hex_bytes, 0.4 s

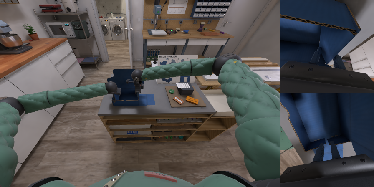R -18 595 585, 0 100 8, -2 -8 100, 22. L -227 617 614, -10 83 55, -99 -10 -2, 38. Base. Camera 1430, 0 71 71, 100 0 0

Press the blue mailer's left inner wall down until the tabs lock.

800800800800800800CE081F84182D78F82073AEF5800800800
